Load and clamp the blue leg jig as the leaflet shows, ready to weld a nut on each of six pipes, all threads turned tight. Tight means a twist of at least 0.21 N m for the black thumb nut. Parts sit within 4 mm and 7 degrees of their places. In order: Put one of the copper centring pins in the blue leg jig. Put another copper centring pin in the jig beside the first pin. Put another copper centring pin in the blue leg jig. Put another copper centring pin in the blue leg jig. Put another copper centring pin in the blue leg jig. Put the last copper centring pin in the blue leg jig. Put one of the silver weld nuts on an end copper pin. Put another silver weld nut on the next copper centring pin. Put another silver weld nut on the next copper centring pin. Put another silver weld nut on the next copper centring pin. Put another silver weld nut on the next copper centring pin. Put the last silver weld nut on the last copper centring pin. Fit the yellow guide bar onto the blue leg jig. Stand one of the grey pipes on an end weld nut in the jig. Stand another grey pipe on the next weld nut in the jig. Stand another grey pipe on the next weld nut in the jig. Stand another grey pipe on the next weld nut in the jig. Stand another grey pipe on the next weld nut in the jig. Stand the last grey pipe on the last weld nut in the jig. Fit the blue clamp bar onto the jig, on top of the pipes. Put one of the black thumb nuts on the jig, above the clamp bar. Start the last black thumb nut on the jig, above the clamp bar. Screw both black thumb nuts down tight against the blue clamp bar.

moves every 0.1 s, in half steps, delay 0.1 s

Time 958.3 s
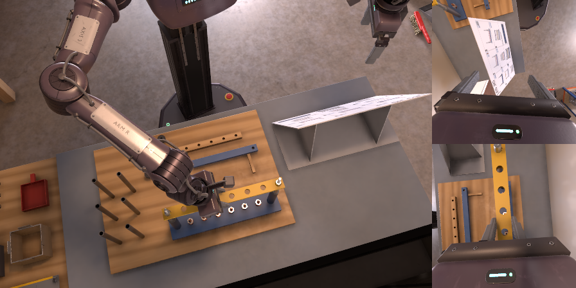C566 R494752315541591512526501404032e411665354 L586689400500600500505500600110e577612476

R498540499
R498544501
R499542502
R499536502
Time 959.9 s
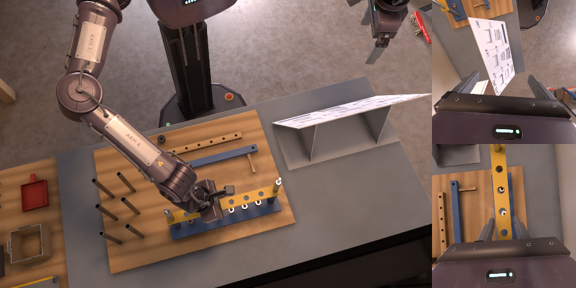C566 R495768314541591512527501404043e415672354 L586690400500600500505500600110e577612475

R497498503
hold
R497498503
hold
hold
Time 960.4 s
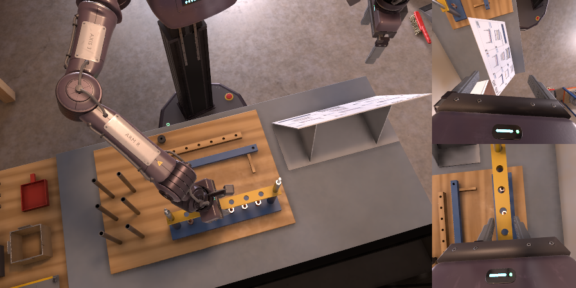C566 R494768315541591512527500404043e414672354 L586689400500600500505500600110e577612476

R497482503
R493462504500504500487
R466440510500516500500e451468505
R433430517499530502500
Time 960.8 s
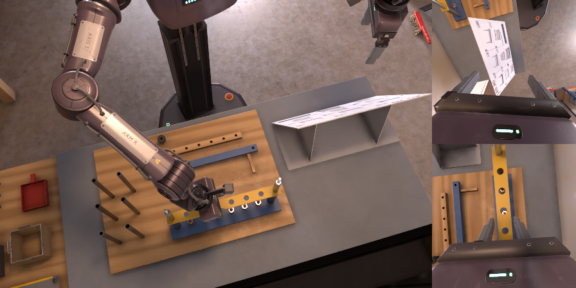C566 R493762315541591510524500403043e408668354 L586690400500600500505500600110e577612476

R402442525499542504500
R381462532501552504500
R375478535501556502500
R375486533501558502500
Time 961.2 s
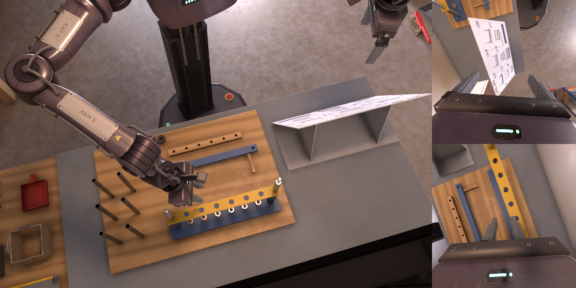C566 R474752320540592498494500400030e387665362 L585689400500600500505500600110e578612476

R373492532503558505500
R375492533503558505500
R373490534503560505500
R373490534503560505500
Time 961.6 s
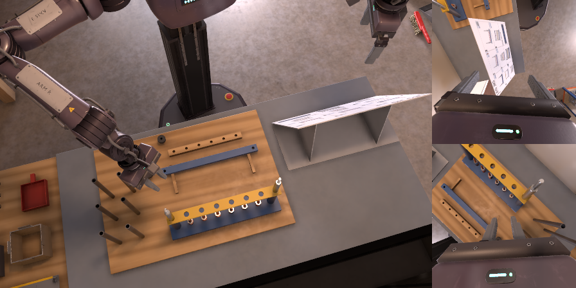C566 R442749327531593480446500416030e360665388 L585689400500600500505500600110e577612475

R379494534503556503500
R393502529503548503500e468506580
R435518518501528502500e487508542
R482528505499510502500
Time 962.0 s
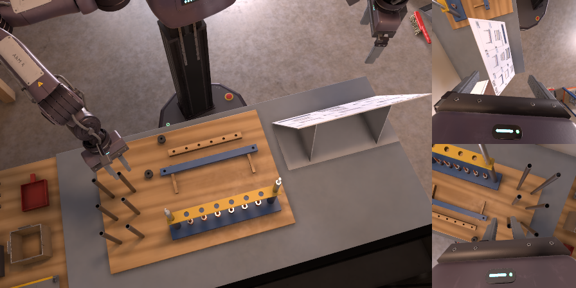C566 R417749334520594472417500444030e352666405 L585689400500600500505500600110e577612475

R498522501
hold
hold
hold
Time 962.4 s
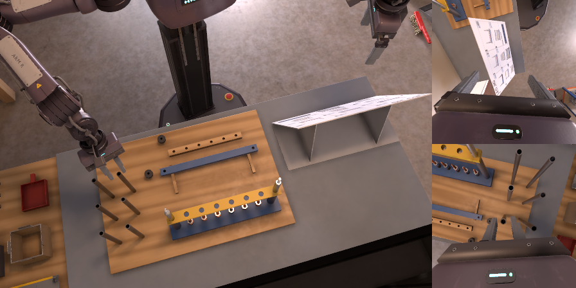C566 R416753334518594471416500446030e353666405 L585690399500600501505500600110e577612475

hold
R501498502
R504498501
R506498500
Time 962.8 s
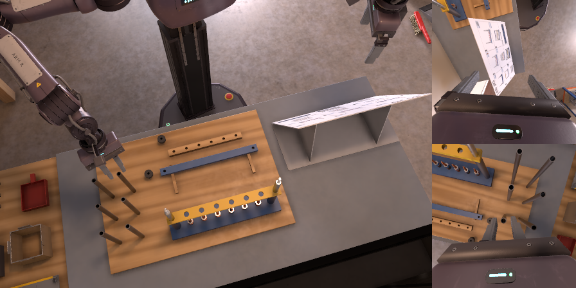C566 R416752334518594471416500445030e353666405 L585689400500600500505500600110e577612475

hold
hold
hold
R499510504500500500493
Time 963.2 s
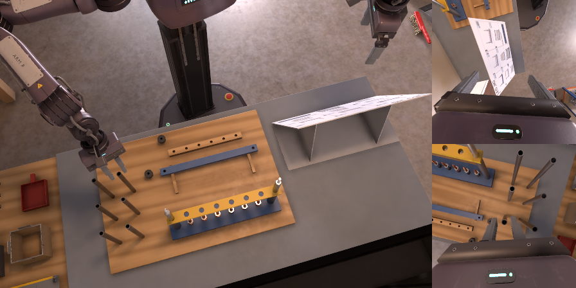C566 R416752334518594471416500445030e353666404 L585689400500600500505500600110e577612475

R499524502
R501532502
R501532502
R499522502
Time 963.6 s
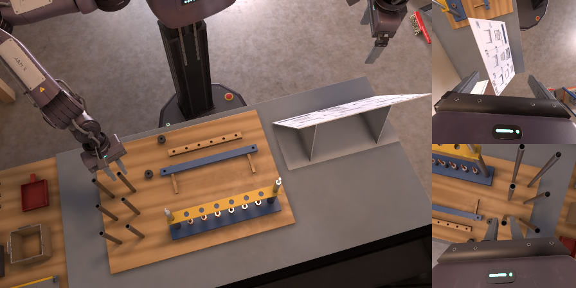C566 R416758334518594471416500445023e354666402 L585689400500600500505500600110e577612475

R499510502
hold
hold
R501498504500500500477
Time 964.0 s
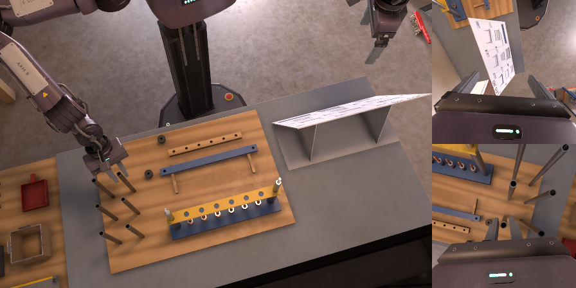C566 R416760334518594471416500445023e354666401 L585689400500600500505500600110e577612475

hold
hold
hold
hold
hold
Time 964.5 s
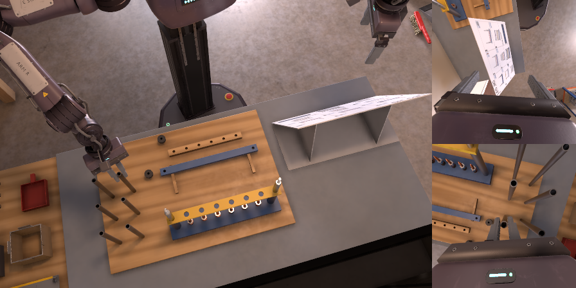C566 R416761334518594471416500445014e354666401 L585689400500600500505500600110e577612475

hold
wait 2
R499486502
R499468502
R501440502
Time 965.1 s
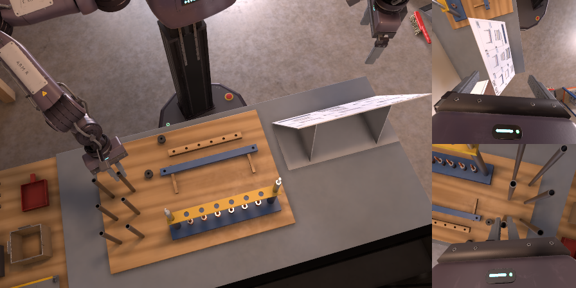C566 R416759334518594472416500445013e354666402 L585689400500600500505500600110e577612475

R508420502
R531418500
R561426496
R583442491
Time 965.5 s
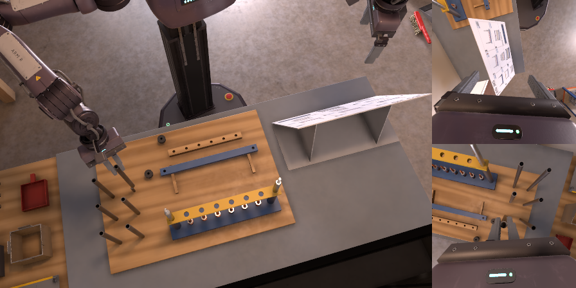C566 R423741333519594471416500445013e354666400 L585689400500600500505500600110e577612475

R596458489
R600464490
R600462492e560482415
R597462495e567476421
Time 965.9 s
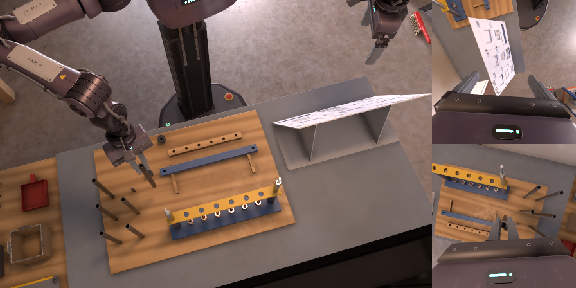C566 R445732330518594472416500445013e365663381 L585689399500600500505500600110e578611475

R597462493e575478423
R597466493e581478429
R600470492e588468437
R602474490e593452446
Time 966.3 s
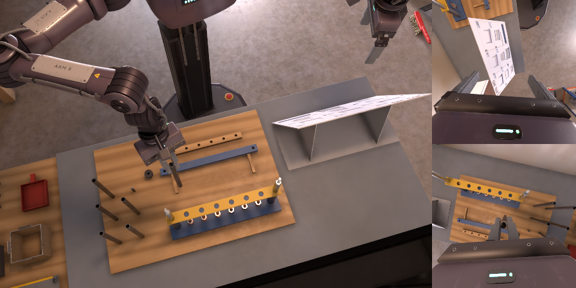C566 R467725328518594472416500445013e383657365 L585689400500600500505500600110e577612475

R600476492e596446458
R600476492e596448468
R600480492e600458475
R600482492
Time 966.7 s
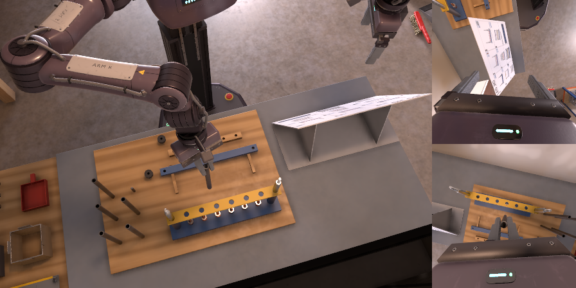C566 R490721325518594472416500445013e405646358 L586689400500600500505500600110e577612475

R600486492
R602486492e606476498
R598488491e606476506
R586494490e591492508
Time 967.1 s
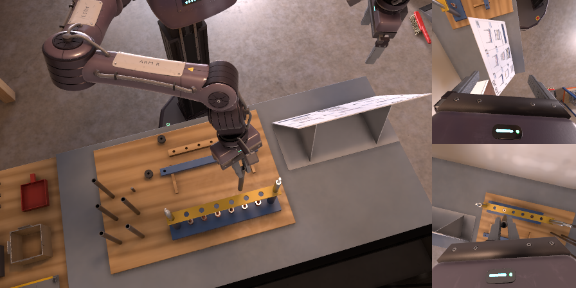C566 R513718323518594472416500445013e428641357 L586690400500600500505500600110e577612475

R568506494
R536516497
R506520500
R494512500
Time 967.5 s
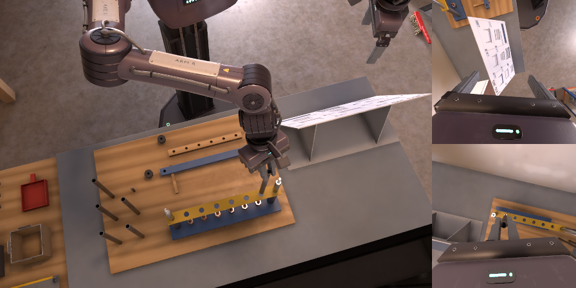C566 R523722321518594471416500445013e438643357 L586690400500600500505500600110e577612476

R493504502
R495500503
hold
hold
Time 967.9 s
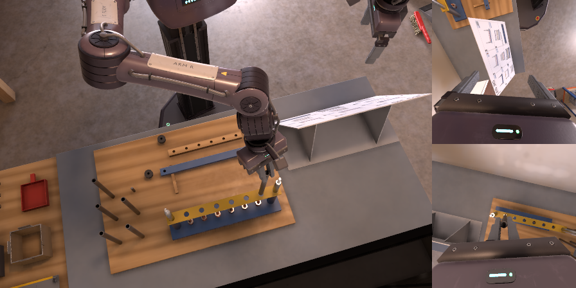C566 R522722321518594471416500445013e438643357 L586689400500600500505500600110e577612476

hold
hold
hold
R493498502
R491498502
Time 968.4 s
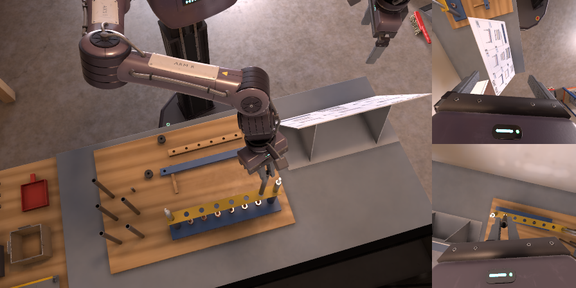C566 R522722321518594471416500445013e438643357 L586690400500600500505500600110e577612476

hold
hold
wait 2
R500498500
R501500498
